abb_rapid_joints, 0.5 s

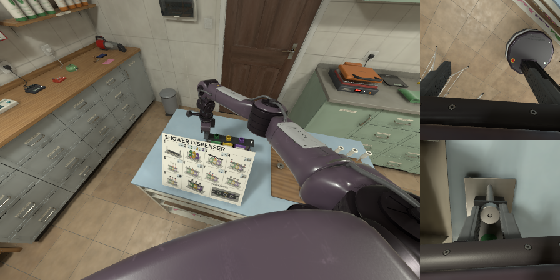R joints 75 12 -81 35 -81 -13 42, 624 -158 141, 0 0 -100, 93 -37 0, 26. L joints 17 137 -17 111 -76 43 103, 325 485 457, 0 0 -100, 0 -100 0, 110. Torso joints 906. Base. Head -17 52. Camera 127 -21 750, 59 -19 -79, -30 -95 0
T_ROB_R: MoveAbsJ [74.9,11.6,-80.8,34.5,-80.7,-13.3,42.1], vmax, fine, tool0;
T_ROB_R: g_MoveTo 26.3;
T_ROB_L: MoveAbsJ [16.8,137.2,-17.2,111.5,-75.6,43.2,102.7], vmax, fine, tool0;
T_ROB_L: g_MoveTo 110.0;
Set_torso [906.1];
Set_base [0.0,0.0,0.0];
Set_head [-17.4,51.9];

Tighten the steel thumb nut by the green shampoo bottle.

T_ROB_R: MoveAbsJ [72.7,11.2,-72.5,32.8,-82.2,-20.7,81.7], vmax, fine, tool0;
T_ROB_R: g_MoveTo 0.3;
T_ROB_L: MoveAbsJ [17.0,137.3,-17.2,111.7,-75.6,43.2,102.7], vmax, fine, tool0;
Set_base [0.1,0.0,0.0];
Set_head [-17.3,51.9];
